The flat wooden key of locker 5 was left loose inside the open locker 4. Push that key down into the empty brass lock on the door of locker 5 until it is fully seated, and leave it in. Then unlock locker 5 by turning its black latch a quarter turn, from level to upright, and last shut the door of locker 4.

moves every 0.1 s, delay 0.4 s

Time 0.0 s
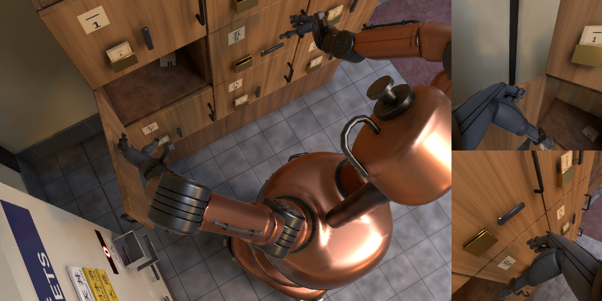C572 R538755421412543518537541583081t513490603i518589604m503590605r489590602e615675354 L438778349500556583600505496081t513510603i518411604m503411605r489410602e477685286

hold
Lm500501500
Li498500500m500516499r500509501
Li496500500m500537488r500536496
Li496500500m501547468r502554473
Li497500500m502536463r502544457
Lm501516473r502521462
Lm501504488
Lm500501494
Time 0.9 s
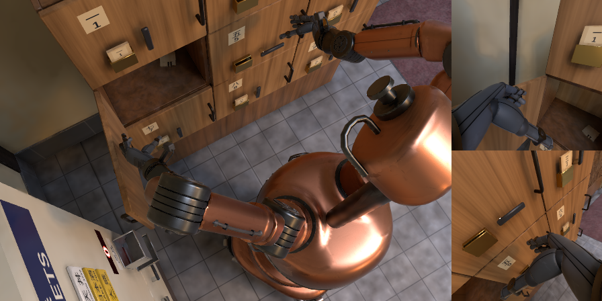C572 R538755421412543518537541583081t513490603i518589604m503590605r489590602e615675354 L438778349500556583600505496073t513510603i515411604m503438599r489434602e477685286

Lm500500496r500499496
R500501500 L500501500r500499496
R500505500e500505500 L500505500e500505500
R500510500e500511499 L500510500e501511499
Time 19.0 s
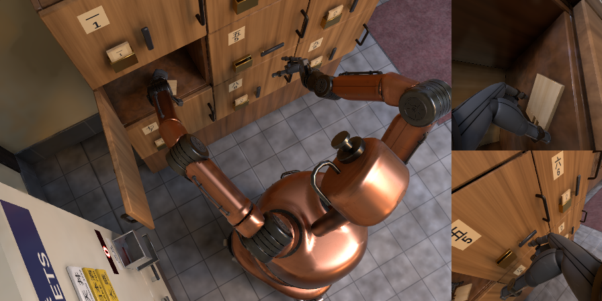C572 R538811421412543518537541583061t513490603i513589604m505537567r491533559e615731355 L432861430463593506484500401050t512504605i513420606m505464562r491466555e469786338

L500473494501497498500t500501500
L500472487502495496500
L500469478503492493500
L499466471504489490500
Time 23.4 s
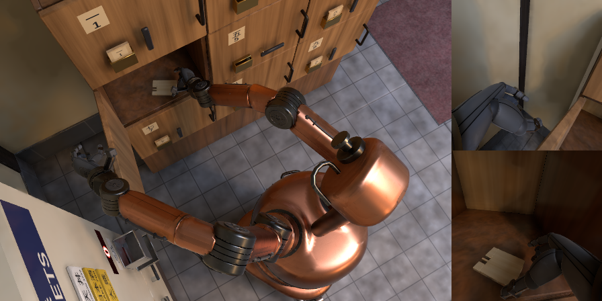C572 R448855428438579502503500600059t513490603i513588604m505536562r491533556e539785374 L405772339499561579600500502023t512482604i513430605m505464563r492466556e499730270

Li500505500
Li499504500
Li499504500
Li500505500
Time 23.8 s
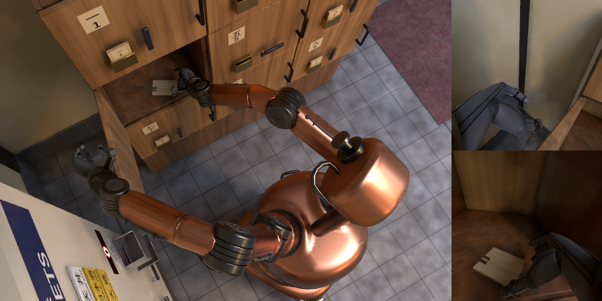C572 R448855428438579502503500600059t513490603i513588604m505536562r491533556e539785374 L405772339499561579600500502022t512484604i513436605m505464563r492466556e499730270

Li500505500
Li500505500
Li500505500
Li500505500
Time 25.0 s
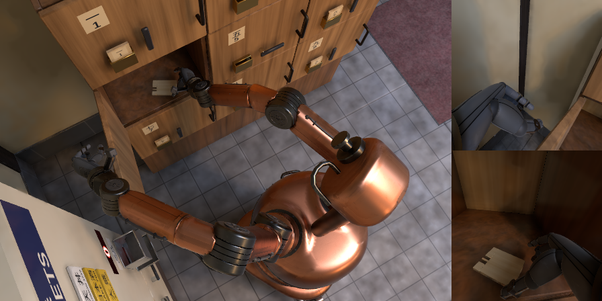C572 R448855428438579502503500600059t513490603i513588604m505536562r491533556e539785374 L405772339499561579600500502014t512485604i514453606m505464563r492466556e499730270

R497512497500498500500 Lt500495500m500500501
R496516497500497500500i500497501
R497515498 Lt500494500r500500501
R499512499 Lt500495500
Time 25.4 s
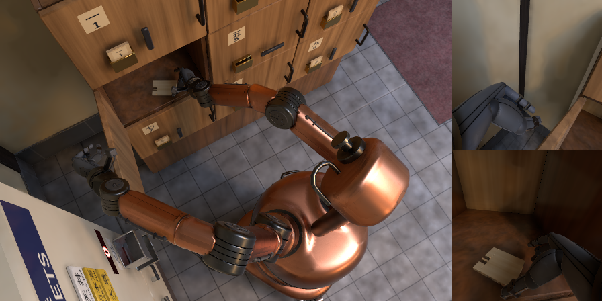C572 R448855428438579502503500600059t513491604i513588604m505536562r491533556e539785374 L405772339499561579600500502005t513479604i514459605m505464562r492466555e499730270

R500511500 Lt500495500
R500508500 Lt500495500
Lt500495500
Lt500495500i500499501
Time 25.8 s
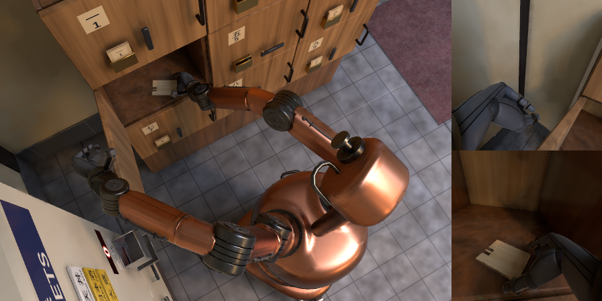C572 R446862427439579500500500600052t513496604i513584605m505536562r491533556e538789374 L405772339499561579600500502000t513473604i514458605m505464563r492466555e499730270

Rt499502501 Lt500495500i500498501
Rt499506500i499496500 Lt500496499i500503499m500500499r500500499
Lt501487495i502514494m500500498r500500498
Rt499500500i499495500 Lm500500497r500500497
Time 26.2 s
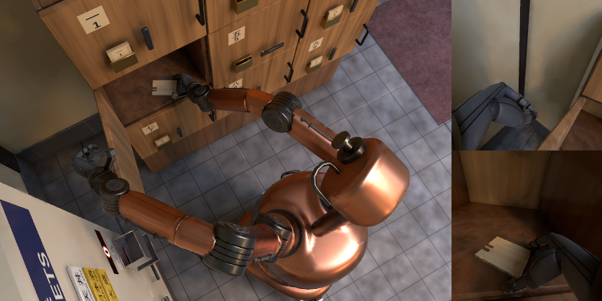C572 R446864427438579500500500600053t513495604i513584605m505536562r491533556e537791374 L405771339499561579600500502000t513468605i514457605m505464563r492466556e499730270

R500503500500500500500i499494500 Lt500496499i500501500m500500497
Ri500494500 Li500498500r500500498
Ri500493500 Lt501496499r500500499
Ri499492500 Lt501494498i501501499m500500501r500500501
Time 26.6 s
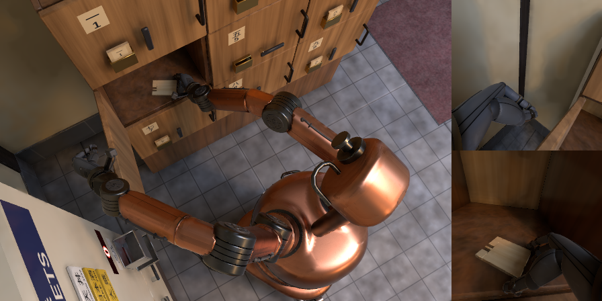C572 R446864427438579500500500600052t513496604i513583605m505536562r491533556e537791374 L405771339499561579600500502000t512467605i514460604m505463562r492466555e499730270

Ri499492500 Lt500496499i500501500
Ri499492500 Li500499500
Ri499492501 Lt501495499i500501500m500500501r500500501
Ri499492501 Lt501494498i501503499m500500499r500500499
hold
Ri499494500 Lt501494498m500500498r500500498
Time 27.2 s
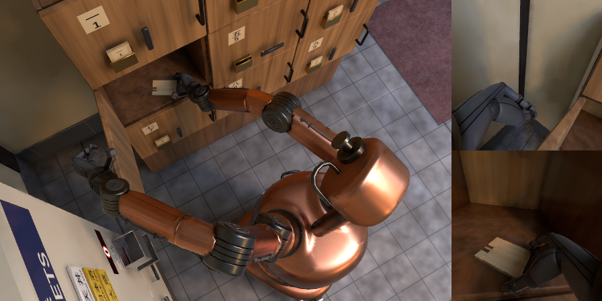C572 R446864427438578500500499600050t513494604i514577605m505536562r491533556e537791374 L405771339499561579600500502000t512467605i515458605m505463560r492466554e499730270

Lm500500498
hold
Ri499495500 Lr500499499
Ri499499500
Rt500509502i500492500m500500499r500500499 Lt500496498
Ri500491500m500500498r500500498
Ri500492500m500500497
Rr500500498
Rr500501498
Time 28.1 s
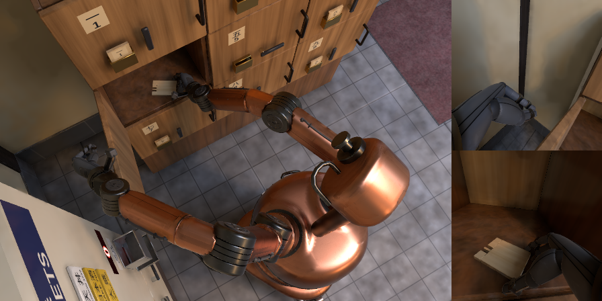C572 R446864427438578501500499600048t513494604i513573605m505536562r491533556e537791374 L405771339499561579600500502000t512465604i515457606m505463558r492465551e499730270

hold
R500503500t500506501i499498500
R500501500t500503500i499505501m500500501r500500501
R500500500t500500499i499513500m500500503r500499503 Li500503499
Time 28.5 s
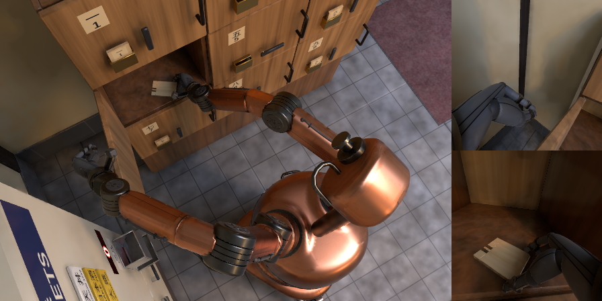C572 R446864427438578500500500600044t513496605i514569605m505536559r491534552e537791374 L405771339499561579600500502000t512465604i515457606m505463558r492465551e499730270

R501498500t500499500i499515500
R500498499500503500500i499513499
R499498497500506500500t500499500i499505499r500500501
R498500496500506500500i500499500
R499501498i500499500
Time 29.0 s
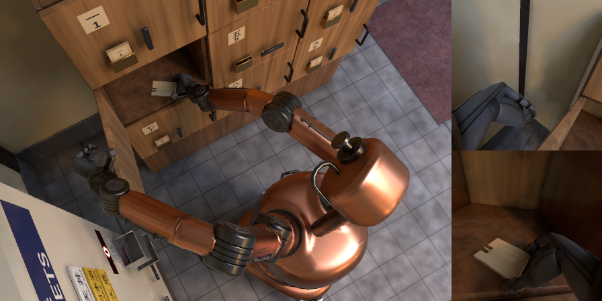C572 R446863427438579500500500600048t512496604i513577606m505536561r491534554e537791374 L405772339499561579600500502000t512465604i515457606m505463558r492465551e499730270

R500502500 Lt501496499
R500503500
hold
Rt500506501i500499500
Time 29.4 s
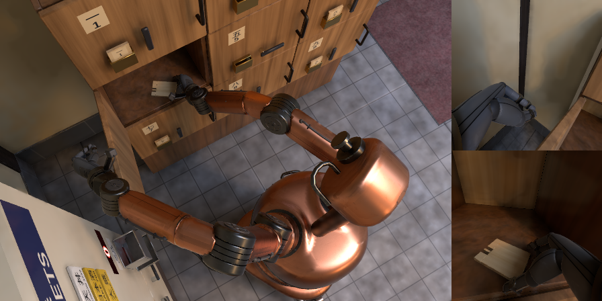C572 R446863426438579504507500600051t512495605i512582606m505536562r491534555e536791372 L405772339499561579600500502000t512465604i515457606m505463558r492465551e499730270

Rt500512502i500493501m500500498r500500498
Rt500520502i500485502m500500497
Rt500513502i500494501r500500497
Rt500506501i499504499m500500497
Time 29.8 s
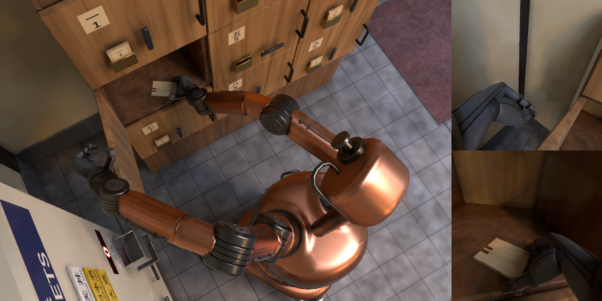C572 R446864426438579504507500600051t513495605i513580606m505536562r491534555e536792372 L405771339499561579600500502000t512466604i515457606m505463558r492465551e499730270

Rr500501498
hold
R501503502
hold
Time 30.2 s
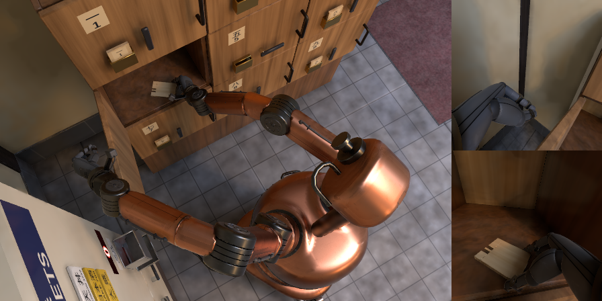C572 R446863425438578504506500600043t512499605i513571608m505536559r491534553e536792372 L405771339499561579600500502000t512466604i515457606m505463558r492465551e499730270

hold
R501502502
Lt501497499i501502499
R501501502
hold
Rm500500501
Li500503499
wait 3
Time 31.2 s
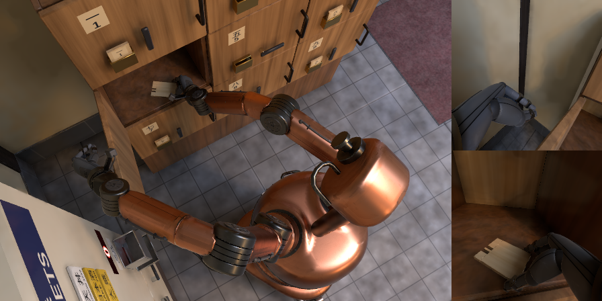C572 R446863426438579504506500600044t512498605i513573608m505536558r491535551e536791372 L405771339499561579600500502000t512465604i516456605m505463558r492465551e499730270

R501500502
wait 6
Lt500497499
R501502501
R501503501
R500504501
R500505502
hold
Lt500496499
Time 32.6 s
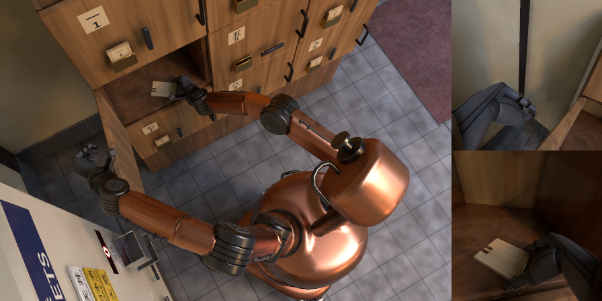C572 R446863426438578504506500600045t513498605i513574608m505536558r491535551e536791372 L405771339499561579600500502000t512465604i516456605m505463558r492465551e499730270

hold
hold
R500501501
R500498501
R500497501
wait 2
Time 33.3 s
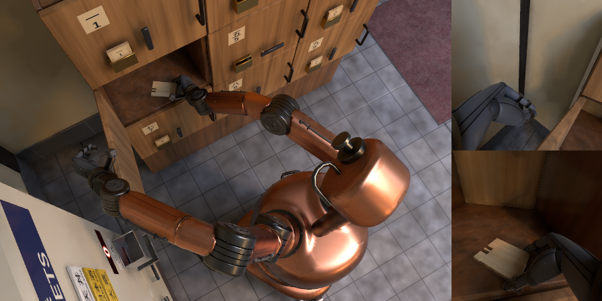C572 R446863426438578504506500600045t513498605i513574608m505536558r491535551e536792372 L405771339499561579600500502000t512465604i516456605m505463558r492465551e499730270

R500501500t500503500i500501500
Rt500504500i500499500m500500499
Rt500505500i500498500r500500499
Rt500506500i500496500m500500498
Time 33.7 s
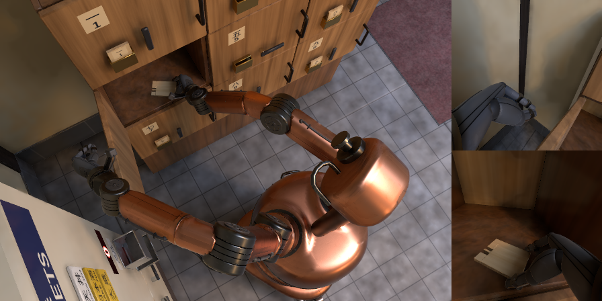C572 R446863426438579504507500600041t512503606i513575607m505536558r491535551e536791372 L405772339499561579600500502000t512465604i516456606m505463558r492465551e499730270

Rt500507500i500494500
Rt500509500i501493500r500501499
Rt500510500i501491500m500501499
Rt500512499i501490500m500501498r500501498
Rt499513499i500488500
R500502500t500515499i501487500
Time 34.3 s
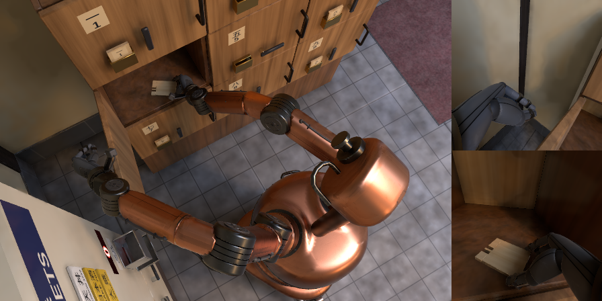C572 R446863426438579504507500600038t513505606i512574607m505537557r491535551e536791372 L405772339499561579600500502000t512465604i516456606m505463558r492465551e499730270

R500503500t500516499i501484499m500500499r500500499
R500505500t499518499i501483499
Rt499518498m500500499r500500499
R500505500t499519498m500500499
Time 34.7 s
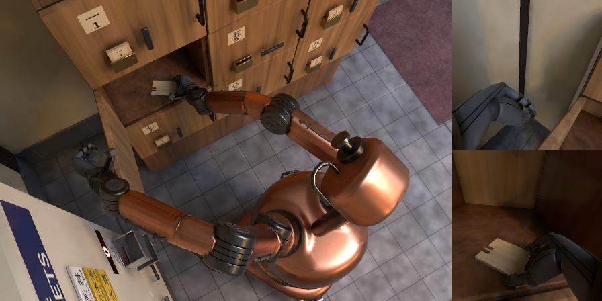C572 R446863426438579504507500600037t513506605i513573607m505538555r491536549e536791372 L405772339499561579600500502000t512465604i516456606m505463558r492465551e499730270

hold
Rt498520498i501483498
hold
R500500500
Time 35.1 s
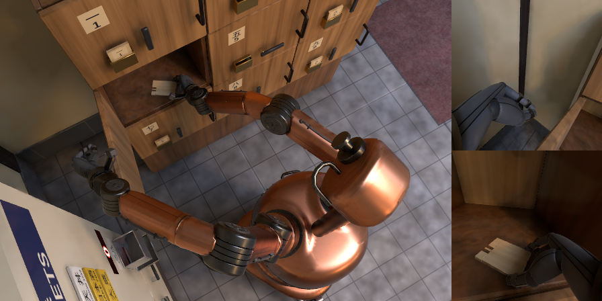C572 R446863426438578504507500600037t514505605i513573607m505538554r491536548e536792372 L405771339499561579600500502000t512465604i516456606m505463558r492465551e499730270

R500491500t498521497i501482498
R503481498500502499500
R508476493499503498500
R516475487497506496500t502519498i501480498
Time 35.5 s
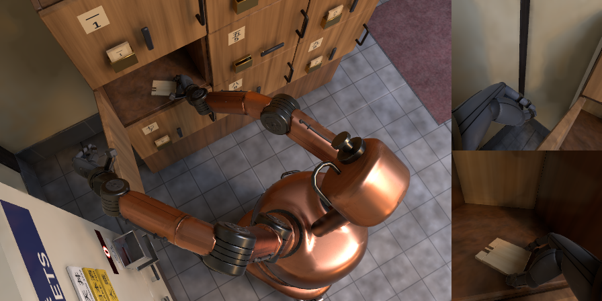C572 R446863426438578504507500600037t514506605i513573606m505537553r491536547e536792372 L405771339499561579600500502000t512465604i516456606m505463558r492465551e499730270

R525474481496509494500
R531471477495511493500e513456488
R535470475495512493500e515457487
R537470474495513493500
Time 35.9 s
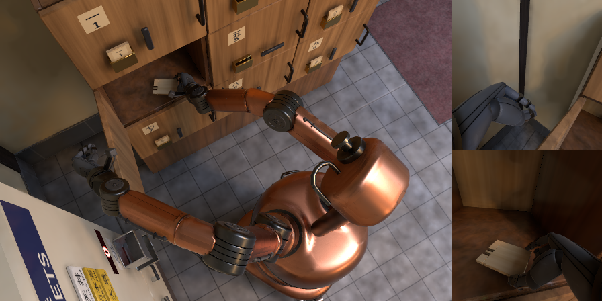C572 R448856424440580505510501599036t511507605i513574606m505537553r491536547e538785372 L405771339499561579600500502000t512465604i516456606m505463558r492465551e499730270

R538471475495513494500
R539471477495513494500
R540471480495514493500
R542472485495515493500
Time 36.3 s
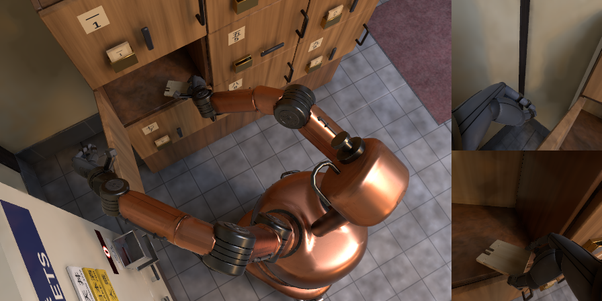C572 R462844415449586509526506596036t512507605i513573606m505537553r491536547e543767368 L405772339499561579600500502000t512465604i516456606m505463558r492465551e499730270

R544474490496515494500
R545476499497517494500
R544480509498518494500
R543486518499518494500
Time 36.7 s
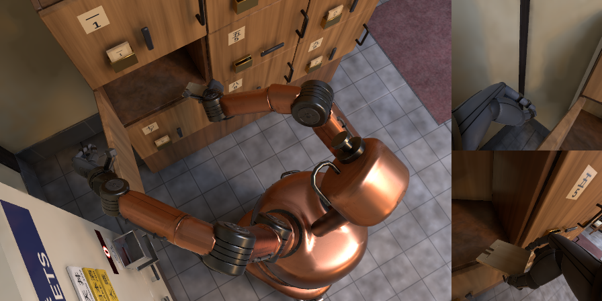C572 R479831406459591512546509589036t512507605i513573606m505537553r491536547e553753364 L405772339499561579600500502000t512465604i516456606m505463558r492465551e499730270

R542491524499518495500
R540496526499517495500
R537501527498516494500
R531504525498514495500
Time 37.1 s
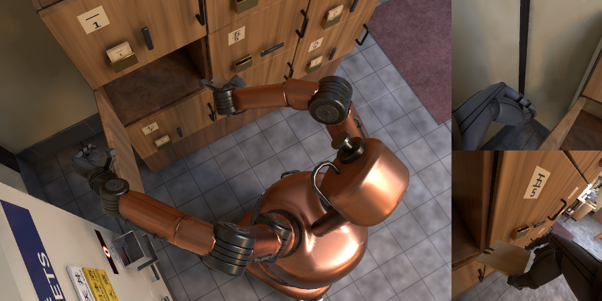C572 R499822407471594518567507574036t512507605i513573606m505537553r491536547e562744362 L405772339499561579600500502000t512465604i516456606m505463558r492465551e499730270

R524506520498511496500
R516504513499507497500
Rt502519498
R501500501
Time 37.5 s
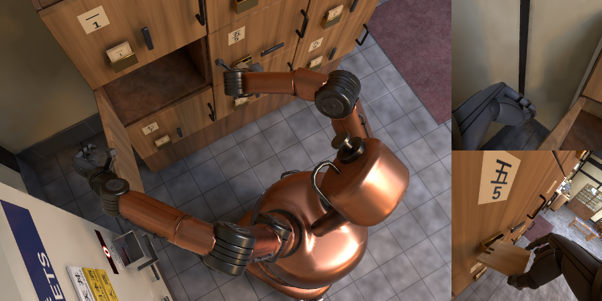C572 R514821417482596521581503558036t512507605i513573606m505537553r491536547e567744366 L405771339499561579600500502000t512465604i516456606m505463558r492465551e499730270

hold
hold
hold
R494496506499500500500
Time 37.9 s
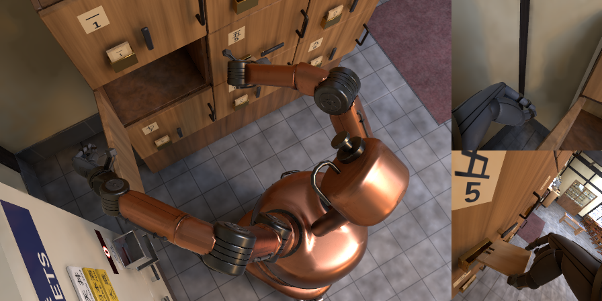C572 R521823423488597521588500548036t512507605i513573606m505537553r491536547e567746369 L405772339499561579600500502000t512465604i516456606m505463558r492465551e499730270

R489492512499500499500
R489491513500500500500
R491491510503500502500
R494491506507500503500e497497494
R497491503509500505500e500492491
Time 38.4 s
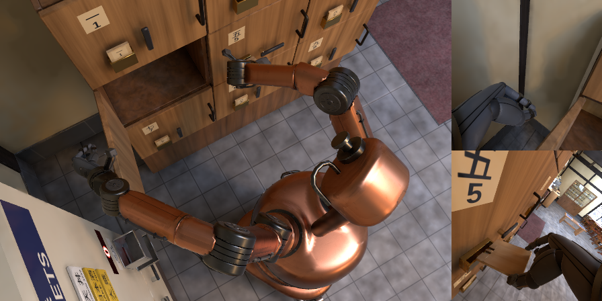C572 R521823424488597521587500548037t513506605i513573606m505537553r491536547e566747370 L405772339499561579600500502000t512465604i516456606m505463558r492465551e499730270

R498492502511500506500
R499493503512500507500
R498493504513500507500
R498493504513500507500
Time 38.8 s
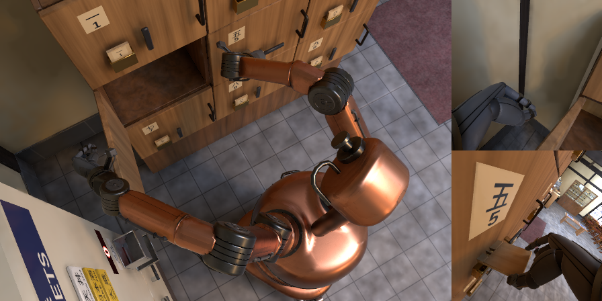C572 R516819429487596525588500548037t513506605i512573606m505537553r491536547e564749370 L405771339499561579600500502000t512465604i516456606m505463558r492465551e499730270

R498493504514500508500
R498494504514500508500
R497494505514500508500
R497494505515500508500
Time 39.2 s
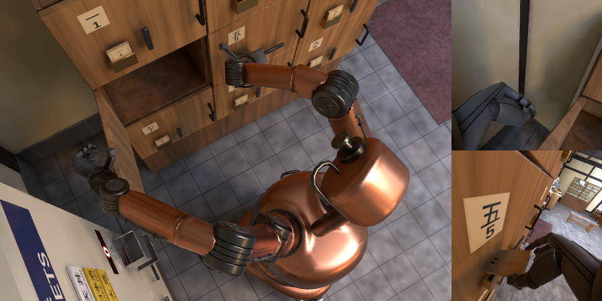C572 R515816431479590539588500548037t513506605i512573606m505537553r491536547e565745366 L405772339499561579600500502000t512465604i516456606m505463558r492465551e499730270

R497496505515500508500
R497496505515500507500
R497497506515500508500
R497497506515500508500
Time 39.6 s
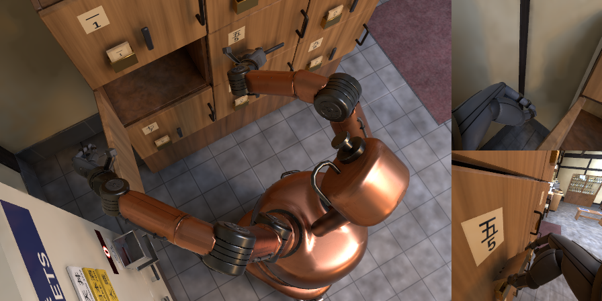C572 R513812433468575558588500548037t513506605i512573606m505537553r491536547e566742363 L405772339499561579600500502000t512465604i516456606m505463558r492465551e499730270

R497498506515500508500
R496498507515500508500
R496499507515500508500
R497499506513500507500
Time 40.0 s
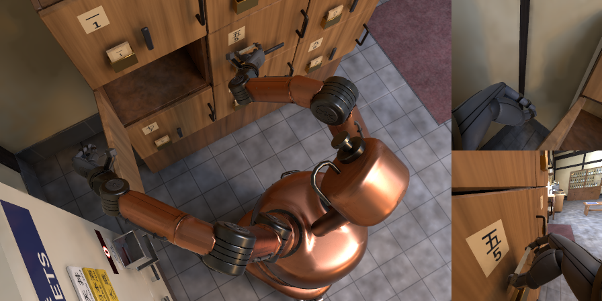C572 R512810436460556573588500548037t513506605i512573606m505537553r491536547e564743361 L405772339499561579600500502000t512465604i516456606m505463558r492465551e499730270

R498499503503500502500
R500500502494500497500
R501500501489500494500
R500501501488500493500
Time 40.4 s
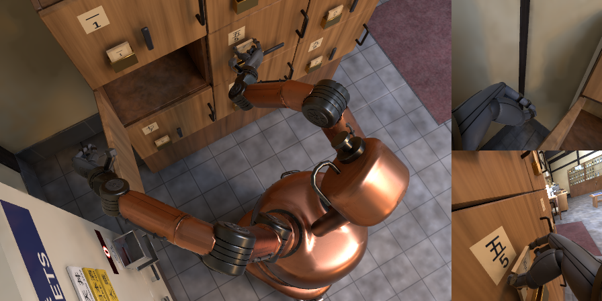C572 R510808440454533583587500548037t513506605i512573606m505537553r491536547e558746360 L405772339499561579600500502000t512465604i516456606m505463558r492465551e499730270

R499501501488500494500
R499501501488500494500
R500501500488500493500
R500501501488500494500
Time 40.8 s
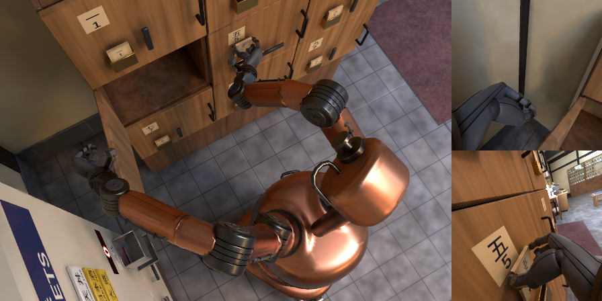C572 R509809441455537581587500548037t513506605i512573606m505537553r491536547e559746361 L405771339499561579600500502000t512465604i516456606m505463558r492465551e499730270

R500501501490500495500
R500500501492500495500
R500500500495500497500
hold
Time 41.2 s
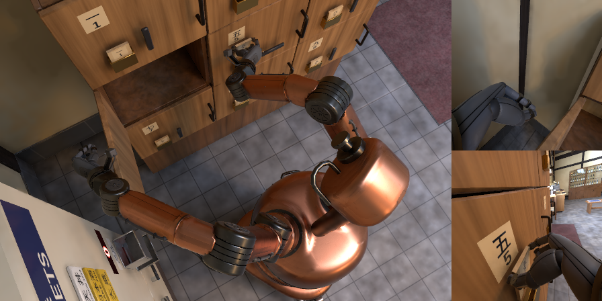C572 R509810441460556573588500548037t513506605i512573606m505537553r491536547e561745363 L405772339499561579600500502000t512465604i516456606m505463558r492465551e499730270

hold
R502503498499500499500
R503507497498500498500
R502508498
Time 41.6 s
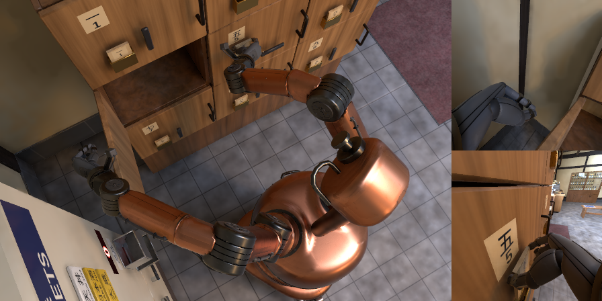C572 R509811441464566566588500548037t513506605i512573606m505537553r491536547e562746364 L405772339499561579600500502000t512465604i516456606m505463558r492465551e499730270

R501507500500500499500
R501506500
R501505500
R500503500
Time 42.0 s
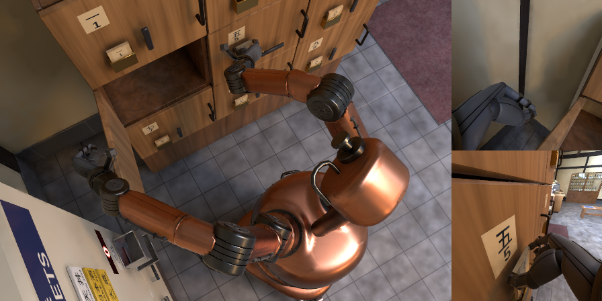C572 R510812440465568564588499548037t513506605i512573606m505537553r491536547e562746365 L405772339499561579600500502000t512465604i516456606m505463558r492465551e499730270

hold
hold
hold
R500502501
